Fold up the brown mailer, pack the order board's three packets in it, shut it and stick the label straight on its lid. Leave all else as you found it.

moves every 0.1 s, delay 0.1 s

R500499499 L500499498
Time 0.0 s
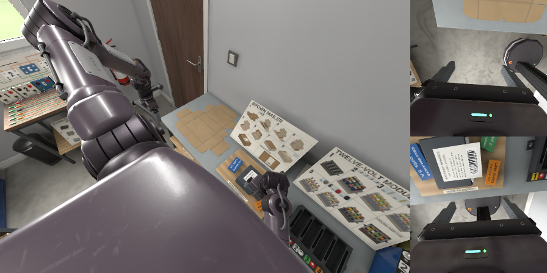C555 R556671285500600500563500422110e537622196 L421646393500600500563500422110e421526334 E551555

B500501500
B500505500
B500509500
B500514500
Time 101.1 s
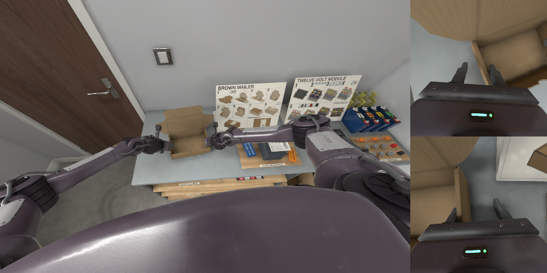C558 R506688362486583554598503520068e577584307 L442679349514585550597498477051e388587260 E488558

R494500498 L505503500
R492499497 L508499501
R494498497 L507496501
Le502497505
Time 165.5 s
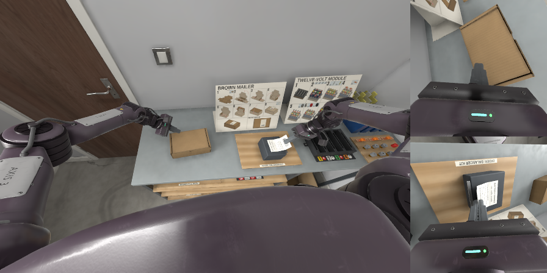C558 R607661342457590497410457493000e615551284 L458663360560579514477534409000e402566285 E488558

R491472498
R491468498
R493467498
R496468498
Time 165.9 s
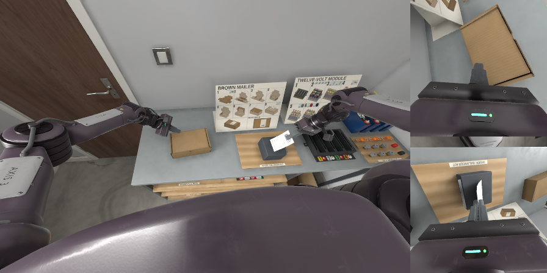C558 R604650342457590498410457493000e618548279 L458663361560579514477534409000e402566285 E488558

R499476498
R499489499
hold
hold
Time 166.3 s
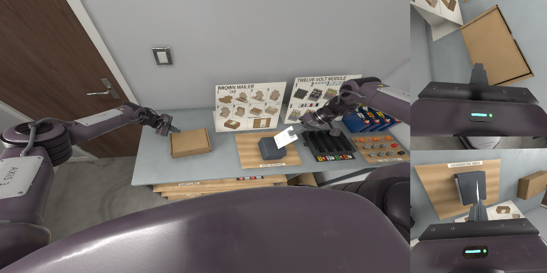C558 R603642342457590497410457493000e619547276 L458663361560579514477534409000e402566286 E488558

hold
R486498500499504499500
R471498502499509498500
R457499504499513497500
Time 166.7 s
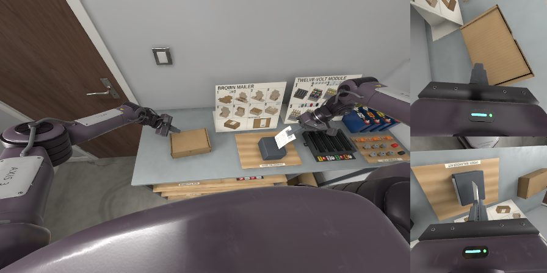C558 R599642343458591498409458498000e619547275 L458663360560579514477534409000e402566285 E488558

R448499505499517496500
R442498507499519496500
R441499507498519497500
R441499507498519497500
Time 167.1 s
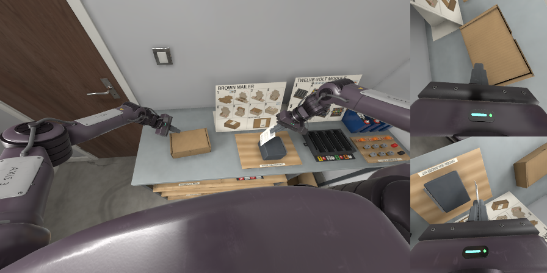C558 R577642346464593506409463522000e620547274 L458663361560579514477534409000e402566286 E488558

R441499507499520497500
R441499506500520498500e484498531 Le504501503
R440498506500520498500
R441498507500520498500
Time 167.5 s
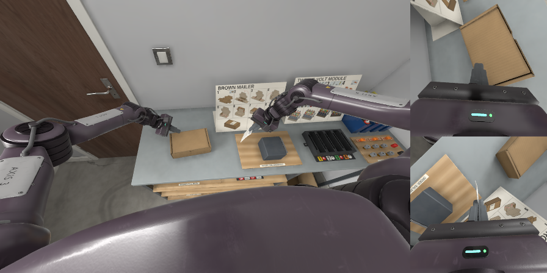C558 R551642349471595514418468548000e616547283 L459663361560579514477534409000e402566286 E488558

R441499506500520499500
R441500506501520500500
R441500506501520500500e456502542
R441501507502520500500
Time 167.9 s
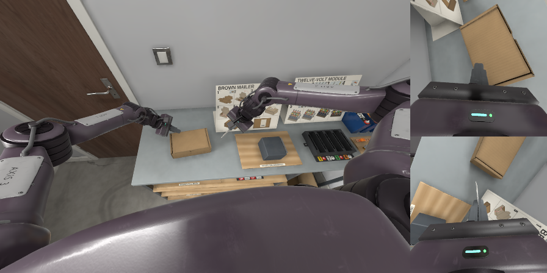C558 R522642353479595523438469572000e598548305 L459663360560579514477534409000e402566285 E488558

R441502507502520500500
R441504506502519501500
R442505506503519501500
R444505506503519501500
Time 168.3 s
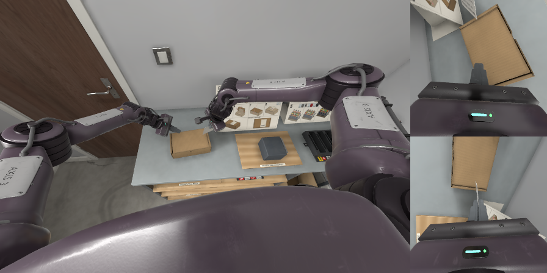C558 R500644356485594531459466585000e581551316 L459663360560579514477534409000e402566285 E488558

R448504505503517501500e438509513
R459503503502514501500
R471501502502510501500
R486501500501505501500
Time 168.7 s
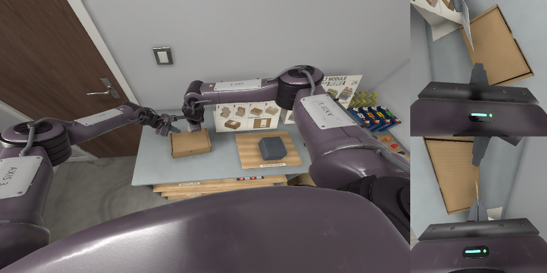C558 R480646359492593536480463591000e556556321 L459663360560578514477534409000e403566285 E488558

R497500499
hold
hold
hold
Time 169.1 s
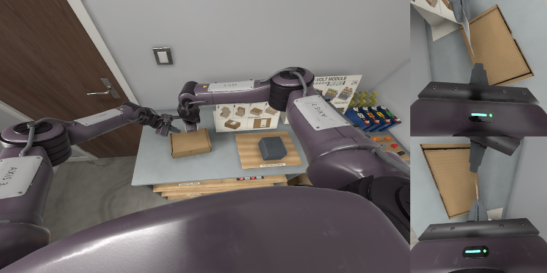C558 R477646359493593537483462591000e551557322 L459663360560578514477534409000e402566285 E488558

hold
R501499499
R502499500
hold
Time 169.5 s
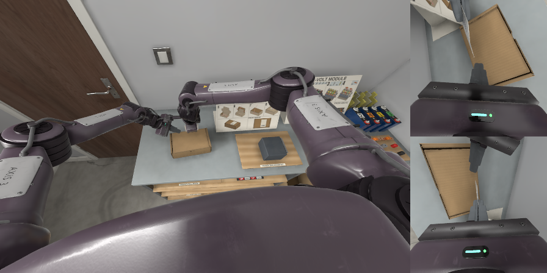C558 R477646359493593537483462591000e552557322 L459663360560578514477534409000e403566285 E488558

hold
hold
R501504502
R501509504 L501499498
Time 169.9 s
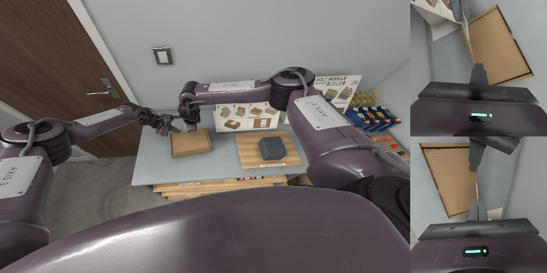C558 R477646359493593537483462591000e552557322 L459663360560578514477534409000e403566285 E488558

R501511502
R501511499
R502509493502500501500
R503507487504500501500 L502499498
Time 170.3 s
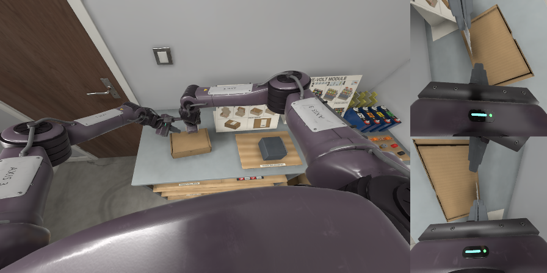C558 R478652360493593537483462591000e551559321 L459663360560578514477534409000e403566285 E488558

R504508482504500501500 L506499499
R504511481505500501500 L511500500
R504515482506500501500 L517501502
R503516483507500501500 L521501503
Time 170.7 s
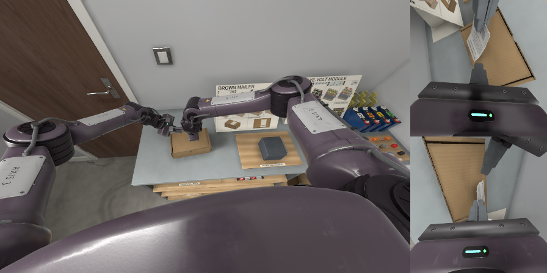C558 R479656353491589544483455588000e554562321 L462663361560578514477534409000e404566286 E488558

R504519485507500501500 L522502503
R503519489507500502500e497509497 L521504502
R502518492506500501500 L518506502
R501514495504500501500 L514507502
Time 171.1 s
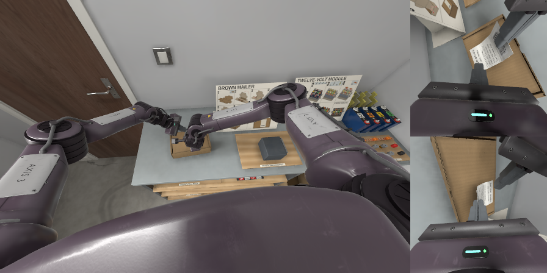C558 R480666348490584554484445582000e553568319 L472666363560578514477534409000e411569289 E488558

R500509496502500501500 L509509500
R500505498 L506510499
L503510499
L501508499
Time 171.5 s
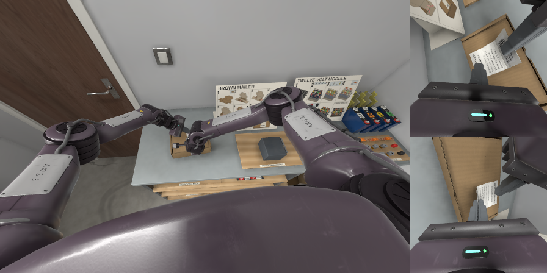C558 R480669347489583555485444581000e553569319 L475670363560578514477534409000e416573290 E488558

L500508499
R501499499500500500522 L500506499
L500505498
hold
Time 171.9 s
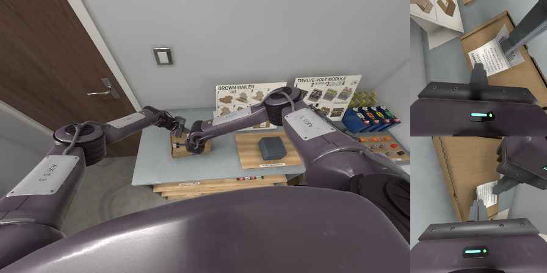C558 R480669348489583555485444581000e553569319 L475672364561578514477534409000e418574290 E488558

hold
hold
hold
R500499499
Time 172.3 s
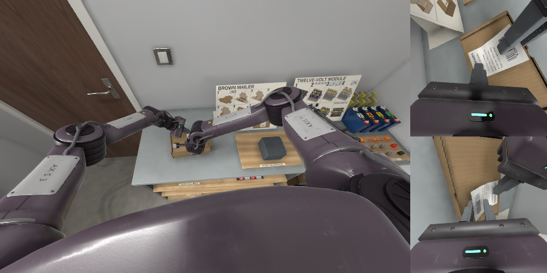C558 R480669347489583555485444581022e553569319 L475672364561578514477534409000e418574290 E488558

R501499495
R502500491
R503501487
R503501485
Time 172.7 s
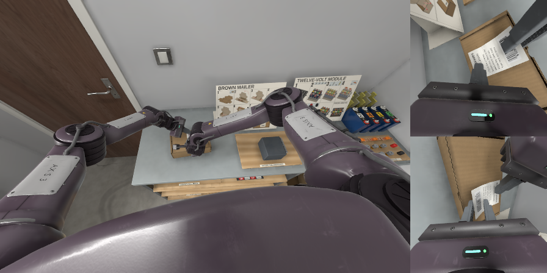C558 R480669345489583555485444581022e553570319 L475672364561578514477534409000e418574290 E488558

R503500485
R503498486
R503494488e500499500
R502492490
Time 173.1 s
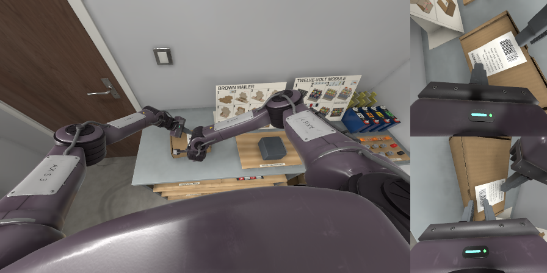C558 R482668339489583555485444581022e555571319 L475672364561578514477534409000e418574291 E488558

R501494495
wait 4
R500500499
hold
R500500499
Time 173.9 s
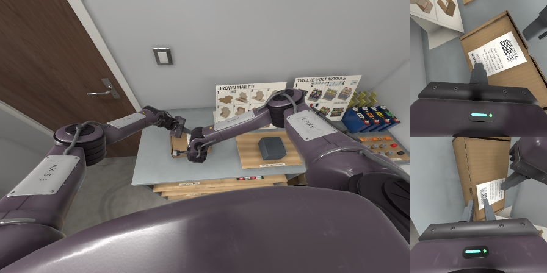C558 R482667337489583555485444581022e555571319 L475672364561578514477534409000e418574291 E488558

hold
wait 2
R509485498500500500528 L500497498
R519472498498499501500 L501490496
R530470506493497504500 L507489486e485490498
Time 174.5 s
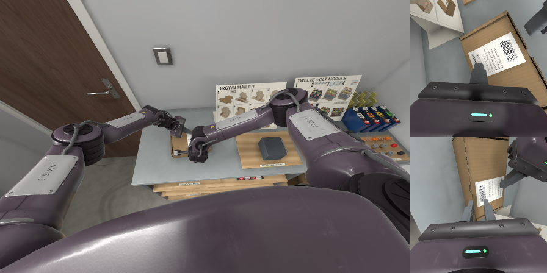C558 R486661336488583554485445582022e561568318 L475670363560578514477534409000e416573289 E488558

R538475514488494506500 L513492475
R541480520484492509500 L511499477
R539483524482491510500 L507504487
R537485525482491510500 L503507493
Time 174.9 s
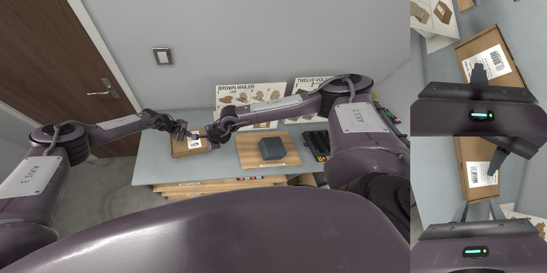C558 R500653343476590536482460590050e582557315 L479669356560579514477534409000e410571288 E488558

R534486524484491509500e528486483 L500508497
R527489518487493508500e514490491 L498508499
R518492511491496505500 L499506499
R509496504495498502500 L499506498
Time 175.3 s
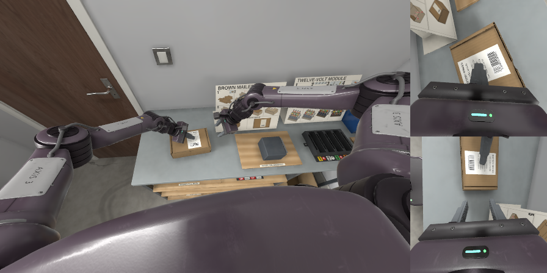C558 R514647353461591511475478594050e597550306 L479672355561578514477534409000e410573288 E488558

R502498501498499501500 L499504498
L499498498
L499491496
L500485484
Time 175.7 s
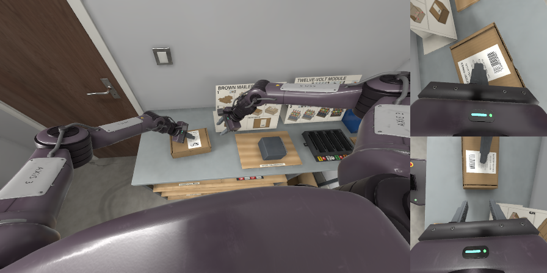C558 R515647353460591509474479594050e597550306 L479672355560579514477534409000e410573287 E488558

L502484473
L502493476
L503502486
L503511494
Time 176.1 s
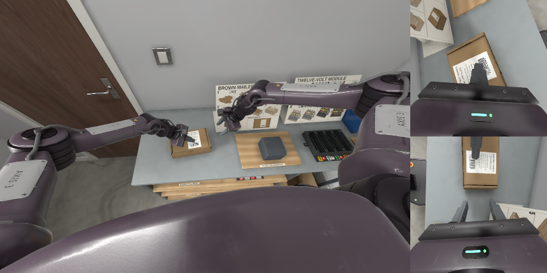C558 R515646353460591509474479594050e598550306 L481668347560579514477534409000e402570284 E488558

L501515498
L500514499
L500510499
L499507498
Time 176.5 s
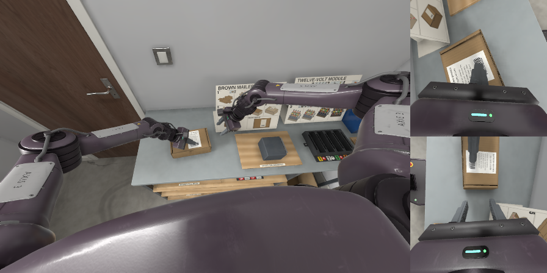C558 R515647353460591509474479594050e597550306 L481673346561578514477534409000e404573284 E488558

L498506497
L498499497
L499492497
L499491497
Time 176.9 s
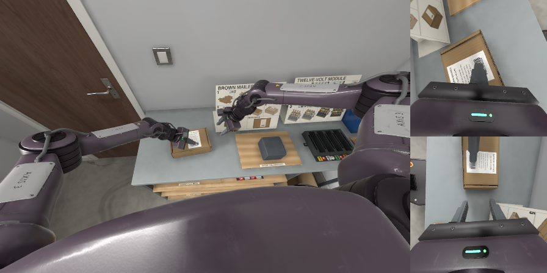C558 R515647353460591509474479594050e597550306 L481672346560578514477534409000e404573284 E488558

hold
hold
hold
hold
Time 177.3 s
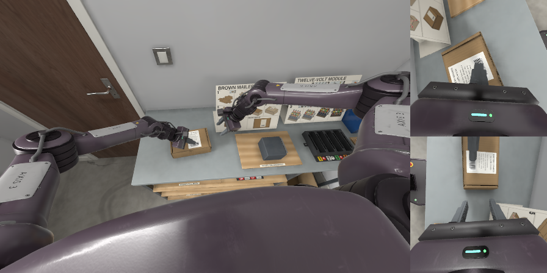C558 R515646353460591509474479594050e597550306 L481670346560579514477534409000e403572284 E488558

hold
hold
L499499500
R499499498
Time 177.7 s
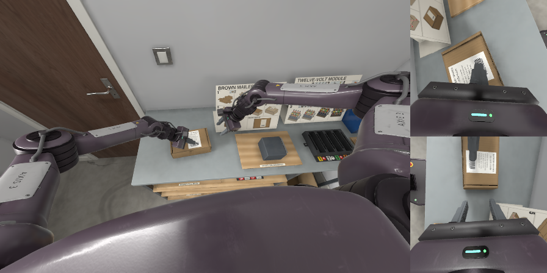C558 R515647353460591509474479594050e597550306 L481670346560579514477534409000e403572284 E488558

L500499499
R499499499
hold
L497491498500499500540e498492502
L493475497500498501540e489482500
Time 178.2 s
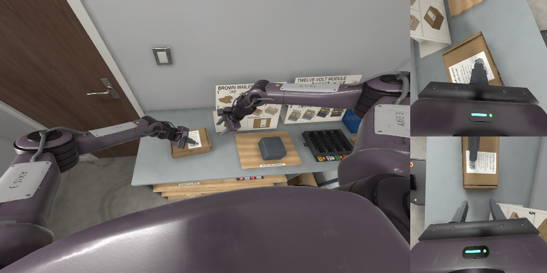C558 R515647353460591509474479594050e597550306 L481670346560579514477534409000e403572284 E488558

L478467495499495503540e477478492
L457471491497490505540e468478483
L443476489495487507540
L439479488495486508530
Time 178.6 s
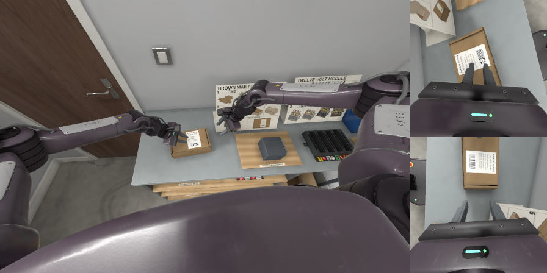C558 R515647353460591509474479594050e597550306 L467658344553582518486530406027e392563279 E488558

L439481488495486508500
L442482489495486507500
L450484490496488506500e483484480
L461487492497490505500
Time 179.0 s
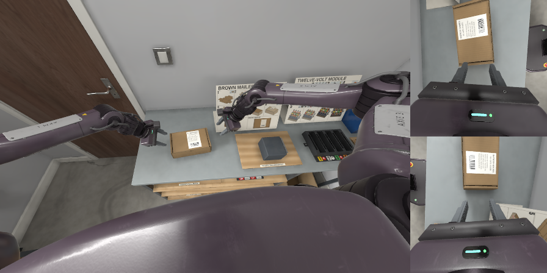C558 R515646353460591509474479594050e598550306 L440648339538590522505522403050e378553265 E488558

L476492495498494504500
L491496498
hold
L500500499
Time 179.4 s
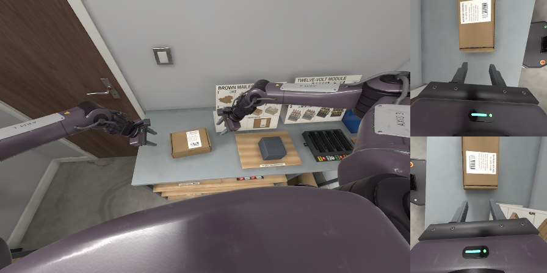C558 R515646353460591509474479594050e597550306 L433646338534591523510521403050e376551262 E488558

hold
hold
hold
hold
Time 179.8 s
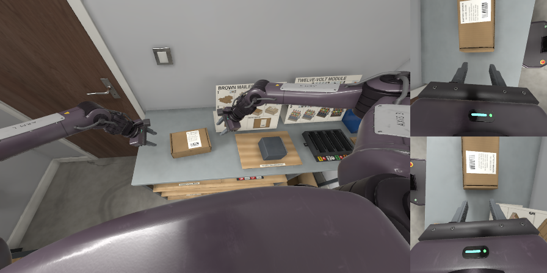C558 R515646353460591509474479594050e597550306 L433647338534591523510521403050e376551262 E488558

hold
hold
hold
hold
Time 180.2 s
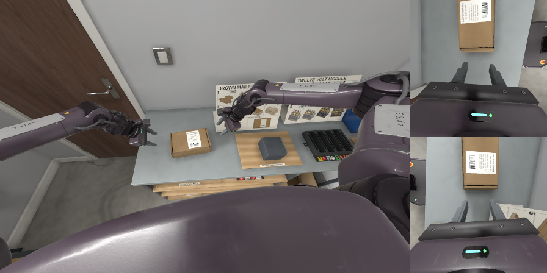C558 R515646353460591509474479594050e597550306 L433647338534591523510521403050e376551262 E488558

done
